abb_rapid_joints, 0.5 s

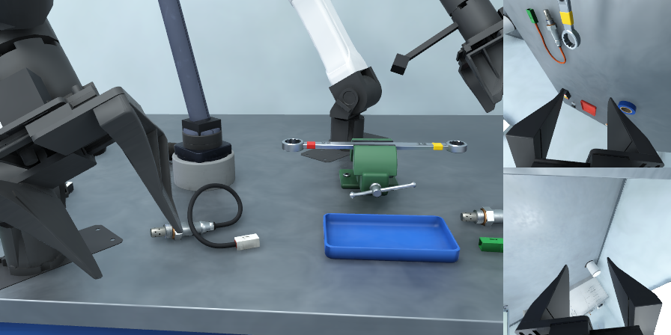R joints -12 -33 136 39 80 29, 310 -302 122, 64 4 -77, 46 78 43, 66. L joints -11 -33 134 39 81 26, 316 304 128, 65 -3 -76, -42 82 -38, 75. Camera 619 -461 302, -69 63 -35, 68 73 -2
T_ROB_R: MoveAbsJ [-12.3,-33.4,135.7,39.2,79.7,29.4], vmax, fine, tool0;
T_ROB_R: g_MoveTo 66.4;
T_ROB_L: MoveAbsJ [-11.1,-32.5,134.0,39.1,81.3,26.2], vmax, fine, tool0;
T_ROB_L: g_MoveTo 75.0;

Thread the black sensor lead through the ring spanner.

T_ROB_R: MoveAbsJ [8.1,-42.9,135.7,52.6,89.1,38.0], vmax, fine, tool0;
T_ROB_R: g_MoveTo 33.3;
